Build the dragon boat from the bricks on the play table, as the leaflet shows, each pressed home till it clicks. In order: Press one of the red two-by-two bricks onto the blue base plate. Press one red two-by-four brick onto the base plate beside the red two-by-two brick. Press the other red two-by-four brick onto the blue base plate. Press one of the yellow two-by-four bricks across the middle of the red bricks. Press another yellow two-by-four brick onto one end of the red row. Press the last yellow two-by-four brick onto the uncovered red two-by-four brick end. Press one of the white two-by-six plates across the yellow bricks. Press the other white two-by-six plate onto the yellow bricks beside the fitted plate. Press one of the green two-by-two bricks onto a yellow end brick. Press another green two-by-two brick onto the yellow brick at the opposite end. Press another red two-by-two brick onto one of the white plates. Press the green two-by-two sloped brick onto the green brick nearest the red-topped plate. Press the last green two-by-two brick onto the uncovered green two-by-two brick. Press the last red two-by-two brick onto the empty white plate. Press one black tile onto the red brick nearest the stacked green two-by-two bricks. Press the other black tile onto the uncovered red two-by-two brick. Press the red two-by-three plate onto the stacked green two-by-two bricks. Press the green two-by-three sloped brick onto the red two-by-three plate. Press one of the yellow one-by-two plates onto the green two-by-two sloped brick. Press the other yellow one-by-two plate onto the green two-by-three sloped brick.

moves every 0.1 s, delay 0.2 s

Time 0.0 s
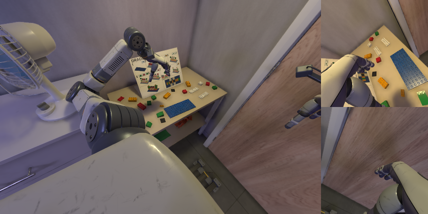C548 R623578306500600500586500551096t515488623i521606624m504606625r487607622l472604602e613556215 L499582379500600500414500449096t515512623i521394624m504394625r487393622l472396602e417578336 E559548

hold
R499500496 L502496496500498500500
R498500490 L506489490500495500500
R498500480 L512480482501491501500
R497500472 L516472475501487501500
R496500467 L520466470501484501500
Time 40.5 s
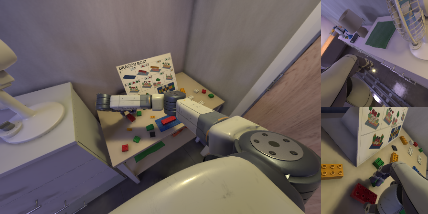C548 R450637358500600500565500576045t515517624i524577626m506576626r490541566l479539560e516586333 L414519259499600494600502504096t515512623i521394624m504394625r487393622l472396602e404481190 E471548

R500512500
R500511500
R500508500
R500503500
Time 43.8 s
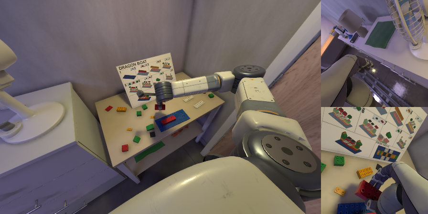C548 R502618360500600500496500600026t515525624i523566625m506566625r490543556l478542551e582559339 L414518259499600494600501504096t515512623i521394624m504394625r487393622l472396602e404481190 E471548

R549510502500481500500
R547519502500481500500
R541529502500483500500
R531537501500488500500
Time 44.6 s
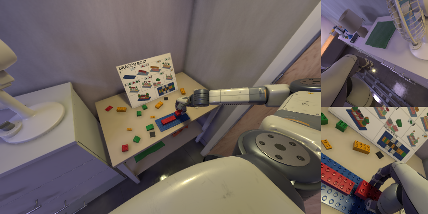C548 R532635361500600500455500589026t515525624i523566625m506566625r489543556l478542551e616555311 L414518259499600494600502504096t515512623i521394624m504394625r487393622l472396602e404481190 E471548

R500502500
R500500500
hold
hold
R498503499
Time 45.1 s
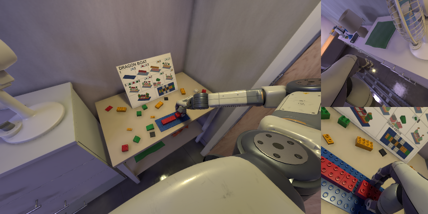C548 R533638361500600500454500589026t515525624i523566625m506566625r489543556l478542551e615556312 L414518259499600494600502504096t515512623i521394624m504394625r487393622l472396602e404481190 E471548

R496506498
R496507498
R496506498
R498504498
R499502498
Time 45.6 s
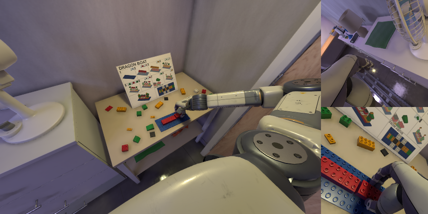C548 R532640361500600500454500589026t515525624i523566625m506566625r489543556l478542551e614557313 L414518259499600494600502504096t515512623i521394624m504394625r487393622l472396602e404481190 E471548

hold
R499501500
R499501502
R499501502
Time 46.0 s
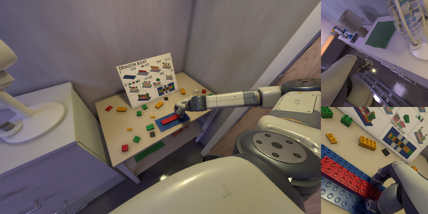C548 R531641360500600500454500589026t515525624i523566625m506566625r489543556l478542551e614557314 L414518259499600494600502504096t515512623i521394624m504394625r487393622l472396602e404481190 E471548

hold
R500502500
R501504500
R501505500
hold
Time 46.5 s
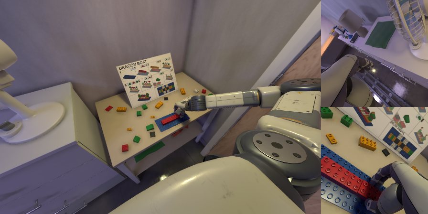C548 R531641360500600500454500589026t515525624i523566625m506566625r489543556l478542551e614557314 L414518259499600494600502504096t515512623i521394624m504394625r487393622l472396602e404481190 E471548

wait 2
R501507499t503535486i498482494m499482492
R502510499t504538484i498481494m499481492
R502515498t504539483i498480493m499481491
R503518498
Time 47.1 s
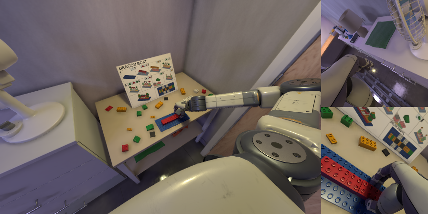C548 R531641361499600501454499589025t515525624i523566625m506566625r489543556l478542551e614557315 L414519259499600494600502504096t515512623i521394624m504394625r487393622l472396602e404481190 E471548

R503516498m499480491
R503514498498499499500t505538484
R502510499
R501505499
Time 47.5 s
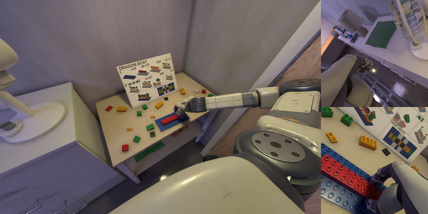C548 R531643361499600502454498589025t515526624i524566625m507566624r489543556l478542551e614558315 L414519259499600494600502504096t515512623i521394624m504394625r487393622l472396602e404481191 E471548

hold
R501505498
hold
hold
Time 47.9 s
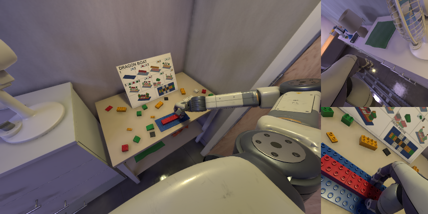C548 R531642361500600501454499589025t515526624i524566625m507566624r489543556l478542551e614558315 L414518259499600494600502504096t515512623i521394624m504394625r487393622l472396602e404481190 E471548

R501505499
Rt502521494i498489497m499490497
R501503499t500501500i500499500m500499500
R501502499t500498500i500502500m500502500
Rt500496500i500504500m500504500
R501500500t500491500i500510500m500510500r500499502l500499501
R500498500t500488500i500514500m500514500r501497503l501497503
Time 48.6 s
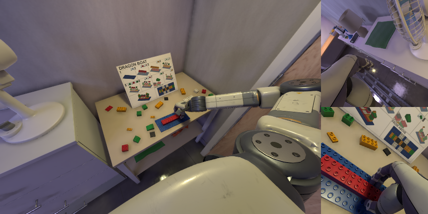C548 R531642360500600500453500588030t515523624i524568625m507568625r489543556l478542551e614557314 L414518259499600494600502504096t515512623i521394624m504394625r487393622l472396602e404481190 E471548

R500492500t500492500i500510500m500509500r500498506l500499504
R499484501t500498500i500504500r500499504l501499503
R492478507500497500500i500499500l500501504
R479477517500493500500r500501504l501499504
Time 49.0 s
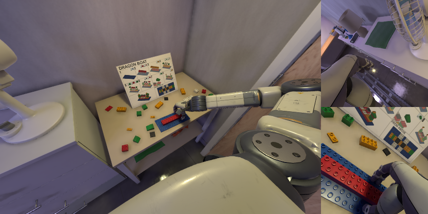C548 R531641360500600500453500588053t515513624i524580625m507580625r490540560l478540554e614557314 L414518259499600494600502504096t515512623i521394624m504394625r487393622l472396602e404481190 E471548

R467481526500488500500l501499504e480501524
R460487532500485500500e472501531
R457493534500484500500r500500502e467502533
R457498534500484500500r500499501e463502533
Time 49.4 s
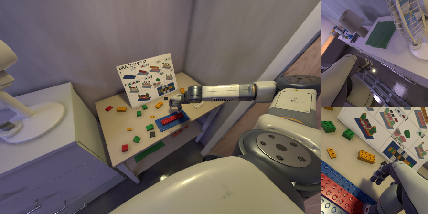C548 R522632367500600500443500582051t515514624i524579625m507580625r490541564l479539559e611557318 L414519259499600494600502504096t515512623i521394624m504394625r487393622l472396602e404481190 E471548

R458502533500485501500r500499501
R462506530501486501500
R470511524501489500500
R481514516501493500500
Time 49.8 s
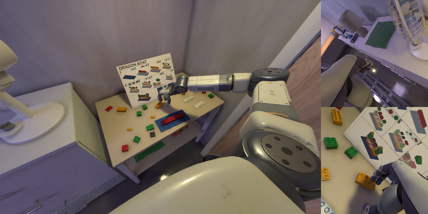C548 R505632381500600499427500568051t515514624i524579625m507580625r490540566l479539559e596558331 L414519259499600494600502504096t515512623i521394624m504394625r487393622l472396602e404481190 E471548

R491513508500496500500
R497507503
hold
R500500500
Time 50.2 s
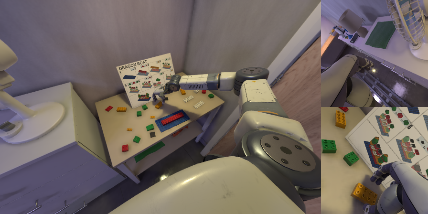C548 R497637386500600499421500561051t515514624i524579625m507580625r490540566l479539559e586560337 L414519259499600494600502504096t515512623i521394624m504394625r487393622l472396602e404481190 E471548

hold
R500502500t500505500i500495500m499495500
R500510500
R499518500t500505500i499495500
R499519500t500504500i499495500m500496500
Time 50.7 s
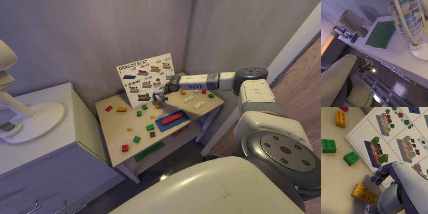C548 R497637387500600500421500561046t515516624i524577625m506578625r490540566l479539559e586561337 L414519259499600494600502504096t515512623i521394624m504394625r487393622l472396602e404481190 E471548

R499513500t500504500i500495500m500496500
Rt500504500i500495500m500496500
R501502500t500504500i500495500m500496500
Rt500504500i500495500m500496500
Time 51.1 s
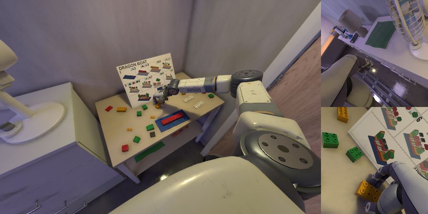C548 R497644387500600500421500561035t515521624i524570625m506572625r490540566l479539559e584563337 L414519259499600494600502504096t515512623i521394624m504394625r487393622l472396602e404481190 E471548

Rt500504500i500495500m500496500
Rt500499500i500500499m500496501
Rm500496501
Rt500507498i499495499m500499499
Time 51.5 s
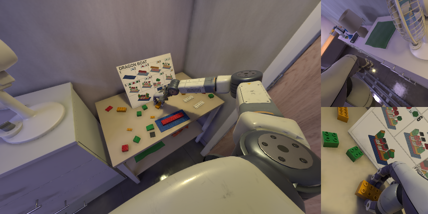C548 R497644387500600500421500561029t515523625i524567626m506568625r490540566l479539559e584564337 L414519259499600494600502504096t515512623i521394624m504394625r487393622l472396602e404481190 E471548

Rt501519495i499490498m500495497r500500497l500501498
Rt502527492i499487497m500491495l501500497
Rt503527492i498486496m500489495r500500497l501500497
Rr500500497l501501497
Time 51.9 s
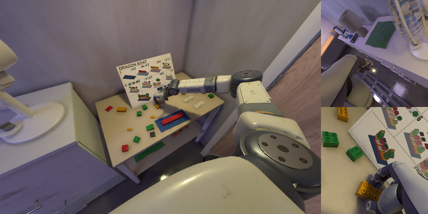C548 R497644387500600500421500561027t515525624i524566625m506567625r490540564l479539558e584564337 L414519259499600494600502504096t515512623i521394624m504394625r487393622l472396602e404481190 E471548

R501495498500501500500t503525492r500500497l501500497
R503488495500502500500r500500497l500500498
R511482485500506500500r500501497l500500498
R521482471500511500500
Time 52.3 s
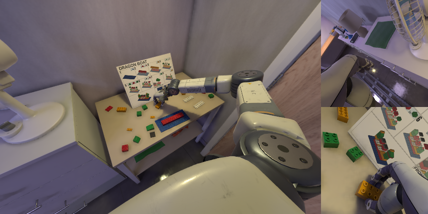C548 R498643386500600500421500562026t515525624i523566625m507567625r490540561l479539555e585564337 L414519259499600494600502504096t515512623i521394624m504394625r487393622l472396602e404481190 E471548

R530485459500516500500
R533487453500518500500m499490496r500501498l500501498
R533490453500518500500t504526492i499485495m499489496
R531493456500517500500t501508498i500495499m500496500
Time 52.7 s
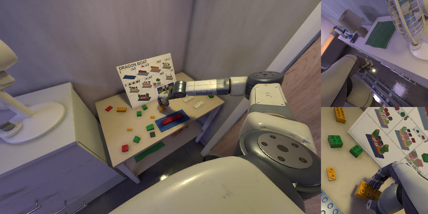C548 R507636374500600500432500574007t516538621i522558623m506561622r490541558l479540553e595561331 L414519259499600494600502504096t515512623i521394624m504394625r487393622l472396602e404481190 E471548

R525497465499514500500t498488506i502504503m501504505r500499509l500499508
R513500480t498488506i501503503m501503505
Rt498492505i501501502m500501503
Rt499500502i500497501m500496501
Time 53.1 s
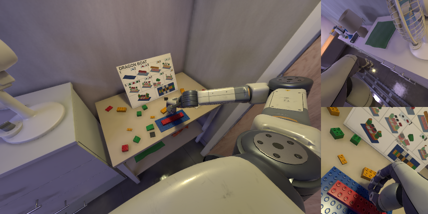C548 R518633358499600500450499587001t516542621i523557624m506558624r490540561l478539556e608559321 L414519259499600494600502504096t515512623i521394624m504394625r487393622l472396602e404481190 E471548

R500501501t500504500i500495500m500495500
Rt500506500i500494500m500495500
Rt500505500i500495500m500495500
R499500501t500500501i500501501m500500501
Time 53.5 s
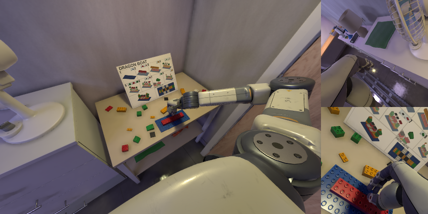C548 R518634357500600500450500587001t515539624i524555626m507555626r490540566l478539560e609559320 L414519259499600494600502504096t515512623i521394624m504394625r487393622l472396602e404481190 E471548

R497500504500499500500t500486501i501514501m500513501
R495500508500497500500t500476500i501521501m500524500
R494500511500496500500t500476499i500522499m500519499
R493500512500495500500i499516499m500515499
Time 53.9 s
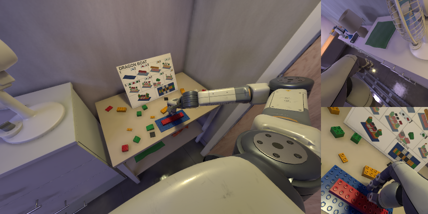C548 R518634358500600500449500586010t515534626i524559627m507560627r490540566l478539560e608559320 L414519259499600494600502504096t515512623i521394624m504394625r487393622l472396602e404481190 E471548

R492501513500495500500i499509498
R492501514500495500500
R492501514500495500500i500501499
R492501513501495500500
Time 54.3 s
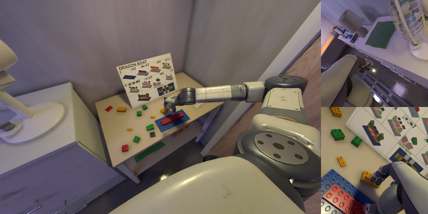C548 R515634363500600499444500583049t515515624i524579626m507579626r490540566l478539560e606560323 L414519259499600494600502504096t515512623i521394624m504394625r487393622l472396602e404481190 E471548

R492501513501495500500
R492502514500495500500
R492502514500495500500
R493503512500495500500
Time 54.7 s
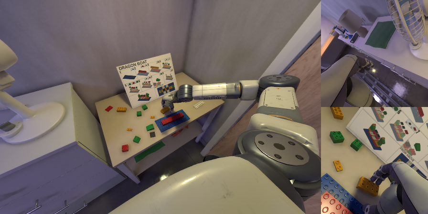C548 R511634369500600500438500578050t515514624i524579625m507579626r490540566l478539560e603561325 L414519259499600494600502504096t515512623i521394624m504394625r487393622l472396602e404481190 E471548

R493503511500496500500
R495504508500497500500
R497504506
R499504503
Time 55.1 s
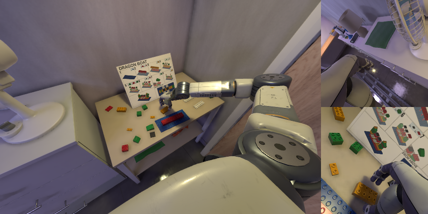C548 R509636374500600500433500574050t515514624i524579625m507579626r490541566l478539560e600562328 L414519259499600494600502504096t515512623i521394624m504394625r487393622l472396602e404481190 E471548

hold
hold
hold
R500509500t500506500i500495500m500494500
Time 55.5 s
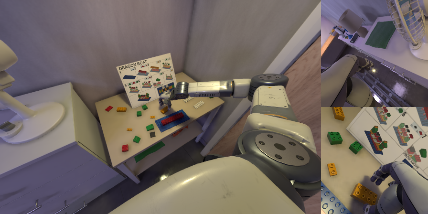C548 R508637375500600500432500574050t515514624i524579625m507579626r490541566l478539560e598562329 L414519259499600494600502504096t515512623i521394624m504394625r487393622l472396602e404481190 E471548

R500518500
R500520499i500495500m500494500
R500514500t500504500i500495500m500494500
Rt500504500i500495500m500494500
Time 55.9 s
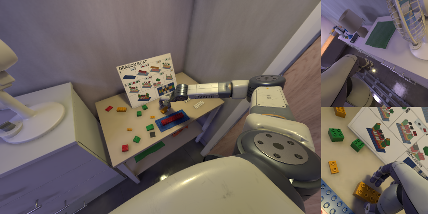C548 R508641375500600500432500574041t515519624i524575625m507574626r490541566l478539560e598564329 L414519259499600494600502504096t515512623i521394624m504394625r487393622l472396602e404481190 E471548

Rt500504500i500495500m500494500
R500500500t500504500i500495500m500494500
Rt500504500i500495500m500494500
Rt500499500i500495500m500499499
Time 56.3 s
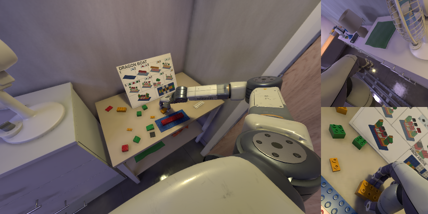C548 R508644375500600500432500574031t515523624i524569625m507568626r490541566l478539560e597565329 L414519259499600494600502504096t515512623i521394624m504394625r487393622l472396602e404481190 E471548

Rt500505499i500499500m500497499
Rt501516497i499495499m499493497r500500498l501500498
Rt502526493i498491497m499488496r500500497
Rt503527491i498489496m499487494l501500497
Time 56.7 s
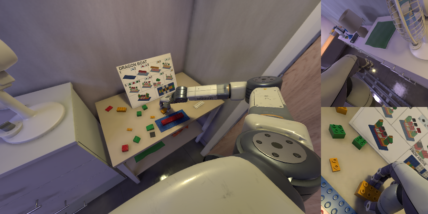C548 R508644375500600500432500574029t515522625i524566626m507566626r490540566l478539560e597565329 L414519259499600494600502504096t515512623i521394624m504394625r487393622l472396602e404481190 E471548

Rt503527491i498487496m499485494r500500497
Rr500500497l500500498
R501496498t502526492l500500498
R504488494500502500500r500500497l500500498
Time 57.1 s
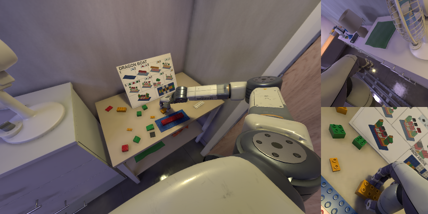C548 R508644375500600500432500574026t515525624i523566625m506565626r490540562l479539557e597565329 L414519259499600494600502504096t515512623i521394624m504394625r487393622l472396602e404481190 E471548

R509480485500505500500
R516475473500510501500r500500497l500501498
R521476464500514500500
R523480461500515500500
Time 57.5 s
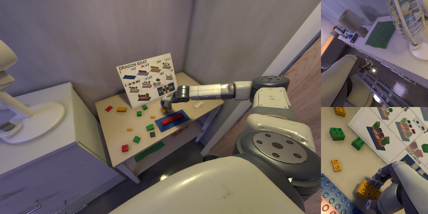C548 R511639370500600500436500577026t515525624i523566625m505565625r490540559l479540554e600563327 L414519259499600494600502504096t515512623i521394624m504394625r487393622l472396602e404481190 E471548

R520490467500512500500t501527491r499501498l500501498
R514502477500509500500
R508508487
R503506494499502500500r500502499l500501499
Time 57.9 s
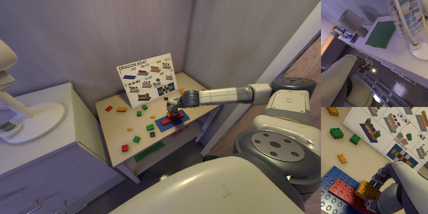C548 R519632357500600501451499587026t515525624i523566625m505565626r490541557l478541552e609560319 L414519259499600494600502504096t515512623i521394624m504394625r487393622l472396602e404481190 E471548

hold
hold
hold
R499504500500498499500
R499508500500496499500
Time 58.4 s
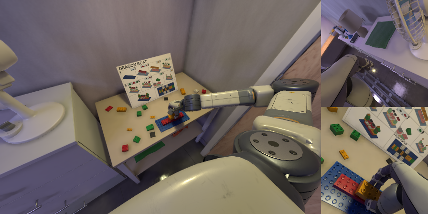C548 R520634354500600500454500589026t515525624i523566625m505565626r490543556l478542551e610560318 L414519259499600494600502504096t515512623i521394624m504394625r487393622l472396602e404481190 E471548

R499508500500496500500
R500505501
R500502501e499496502
R499501501e498497503
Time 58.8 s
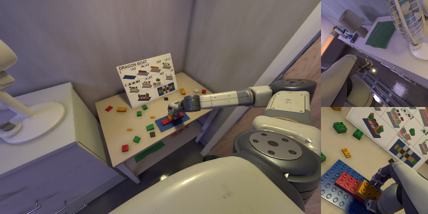C548 R520636354500600500450500587026t515525624i523566625m505565626r490543556l478542551e610560318 L414519259499600494600502504096t515512623i521394624m504394625r487393622l472396602e404481190 E471548

R500501501t501526492
R502501500
R502501498
hold
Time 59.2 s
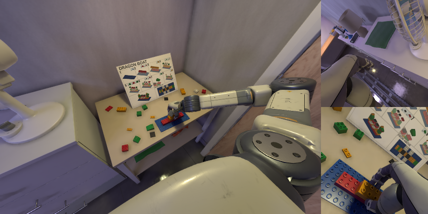C548 R520636355500600500450500587026t515525624i523566625m505565626r490543556l478542551e610559319 L414519259499600494600502504096t515512623i521394624m504394625r487393622l472396602e404481190 E471548

R499501498
R498501500
R498501501
R499501502
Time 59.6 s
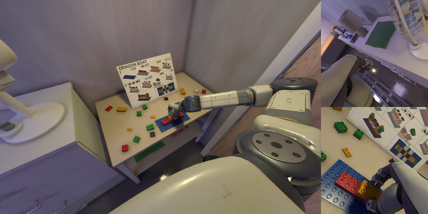C548 R520636354500600500450500587026t514525624i523566625m505565626r490543556l478542551e610559319 L414519259499600494600502504096t515512623i521394624m504394625r487393622l472396602e404481190 E471548

R500502502
R501502500
R501504500
R501505500
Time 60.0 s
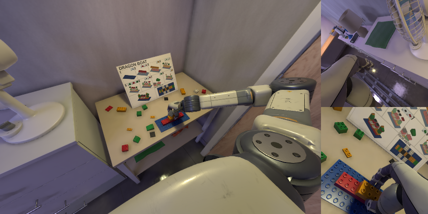C548 R520637355500600500450500587026t514525624i523566625m505565626r490543556l478542551e610559319 L414519259499600494600502504096t515512623i521394624m504394625r487393622l472396602e404481190 E471548

hold
hold
hold
R501507499t502537485i498482494m500481492
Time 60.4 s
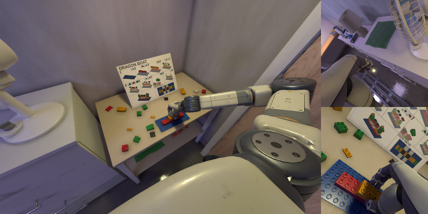C548 R520637355500600500450500587026t514525624i523566625m505565625r490543556l478542551e610560319 L414519259499600494600502504096t515512623i521394624m504394625r487393622l472396602e404481190 E471548

R502510499t503540483i498480493m500480491
R502515499
R503518498m499479491
R502517498t505540483
R502515498m499479491
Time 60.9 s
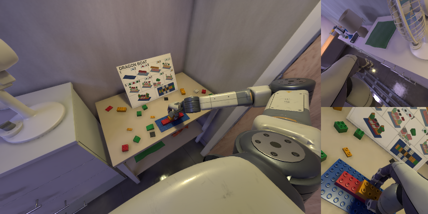C548 R520638355499600501450499587025t514525624i523565625m506565625r490543556l478542551e610560320 L414519259499600494600502504096t515512623i521394624m504394625r487393622l472396602e404481191 E471548

R502510499
R502506499
R501505499
hold
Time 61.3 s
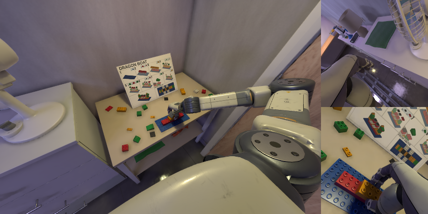C548 R520638355499600501450499587025t515525624i524565625m507565625r490543556l478542551e610560319 L414519259499600494600502504096t515512623i521394624m504394625r487393622l472396602e404481190 E471548

hold
R501504499t503532488i498485495m499484493
R501503499t501511498i499495499m499494499
R501502499t500499500i500501500m500501500
R501501499t500497500i500503500m500503500
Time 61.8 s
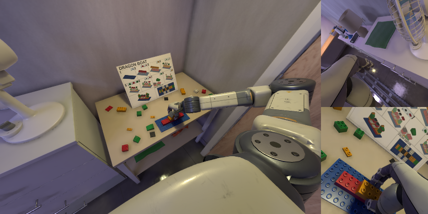C548 R520638355500600501450499587025t515525624i524565625m507565625r490543556l478542551e610560319 L414519259499600494600502504096t515512623i521394624m504394625r487393622l472396602e404481190 E471548

R501500499t500495500i500505500m500505500
R500497500t500488499i500515500m500514499r500498504l501498502
R499488501t500490500i500513500r500499504l500499503
R495479501500501500500t500495500i500507500m500508500r500498507l500499504
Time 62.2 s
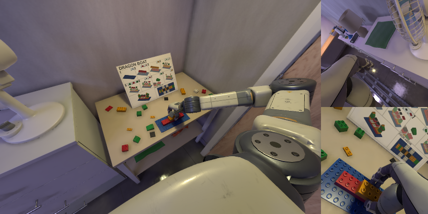C548 R520638354500600500450500587032t515522625i524569625m507569626r490543556l478542551e610560319 L414519259499600494600502504096t515512623i521394624m504394625r487393622l472396602e404481190 E471548

R481477505500504500500l500499503
R464480509500506500500r500500504l501497504
R451486512500508500500i500499500m500499500r500500502l501498503
R445493513500509500500r500500502l501500504
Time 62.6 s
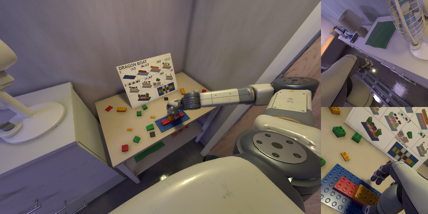C548 R517631355500600500452500588052t515513624i524580625m507580625r490540562l478540555e609559320 L414519259499600494600502504096t515512623i521394624m504394625r487393622l472396602e404481190 E471548

R443498513500510500500t500501500r500500502l500500502e439512538
R443500513500510500500l500500501
R443502513501510500500r500500501
R444504513501509500500
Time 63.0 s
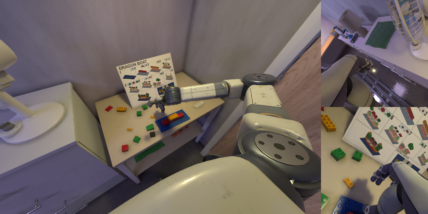C548 R497627360500600500463500593051t515514624i524579625m507579625r490540565l479539559e589565335 L414519259499600494600502504096t515512623i521394624m504394625r487393622l472396602e404481190 E471548

R444505513500509500500
R445506513500509500500
R444507513500510500500e436508505
R445507513501510500500e437506500
